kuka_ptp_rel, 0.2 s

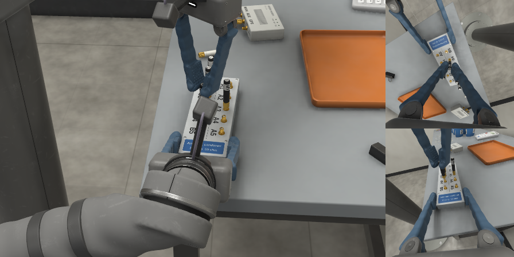R joints 20 23 -24 102 -121 109 -103, 404 -22 24, -28 86 -42, 95 31 0, 69. L joints 92 25 -95 122 -123 103 141, 375 36 91, 0 0 -100, -97 24 0, 8. Camera 694 -627 604, -35 69 -63, 90 45 -1

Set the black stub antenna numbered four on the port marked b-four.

R: GRIP(59.1)
L: PTP_REL {A1 -0.20, A2 -0.02, A3 -0.25, A4 -0.02, A5 -0.21, A6 -0.26, A7 0.15}
L: GRIP(0.4)
